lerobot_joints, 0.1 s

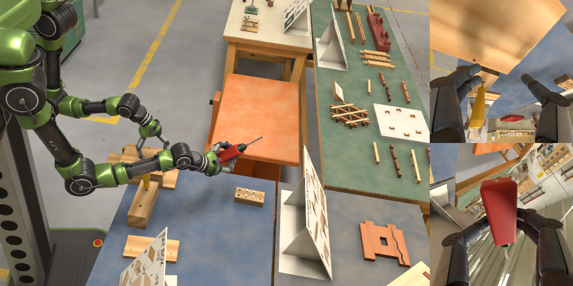R joints -11 12 91 -4 -45 -59, 725 -31 1022, 72 67 -16, -46 63 62, 36, tips 0 -26 145, 12 26 146, -12 27 146. L joints -21 -16 125 -10 -62 -139, 432 65 921, 14 -33 -93, 98 21 7, 68, tips 0 43 146, 12 -42 146, -12 -42 147. Torso joints 677. Base. Camera 454 -1262 2108, 13 76 -64, 99 -9 9
{"right_j1.pos": -10.6, "right_j2.pos": 11.9, "right_j3.pos": 91.3, "right_j4.pos": -4.0, "right_j5.pos": -44.6, "right_j6.pos": -59.3, "right_grip.pos": 28, "right_thumb_x.pos": 0.0, "right_thumb_y.pos": -26.1, "right_thumb_z.pos": 144.9, "right_index_x.pos": 11.5, "right_index_y.pos": 26.4, "right_index_z.pos": 145.8, "right_middle_x.pos": -11.5, "right_middle_y.pos": 27.2, "right_middle_z.pos": 146.0, "left_j1.pos": -21.1, "left_j2.pos": -16.1, "left_j3.pos": 125.3, "left_j4.pos": -9.8, "left_j5.pos": -62.3, "left_j6.pos": -139.3, "left_grip.pos": 54, "left_thumb_x.pos": 0.0, "left_thumb_y.pos": 43.2, "left_thumb_z.pos": 145.6, "left_index_x.pos": 11.5, "left_index_y.pos": -42.0, "left_index_z.pos": 146.3, "left_middle_x.pos": -11.5, "left_middle_y.pos": -42.3, "left_middle_z.pos": 146.5, "t1.pos": 677.3, "forward.pos": 0.0, "left.pos": 0.0, "turn_left.pos": 0.0}

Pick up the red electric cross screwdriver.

{"right_j1.pos": -9.7, "right_j2.pos": 13.8, "right_j3.pos": 87.6, "right_j4.pos": 3.2, "right_j5.pos": -45.2, "right_j6.pos": -53.1, "right_grip.pos": 17, "right_thumb_x.pos": 0.0, "right_thumb_y.pos": 6.0, "right_thumb_z.pos": 131.4, "right_index_x.pos": 11.5, "right_index_y.pos": -1.5, "right_index_z.pos": 135.2, "right_middle_x.pos": -11.5, "right_middle_y.pos": -2.6, "right_middle_z.pos": 134.5, "left_j1.pos": -21.0, "left_j2.pos": -16.1, "left_j3.pos": 125.3, "left_j4.pos": -9.7, "left_j5.pos": -62.3, "left_j6.pos": -139.3, "left_grip.pos": 54, "left_thumb_x.pos": 0.0, "left_thumb_y.pos": 42.7, "left_thumb_z.pos": 145.6, "left_index_x.pos": 11.5, "left_index_y.pos": -42.4, "left_index_z.pos": 146.3, "left_middle_x.pos": -11.5, "left_middle_y.pos": -42.1, "left_middle_z.pos": 146.5, "t1.pos": 677.4, "forward.pos": 0.0, "left.pos": -0.1, "turn_left.pos": 0.0}
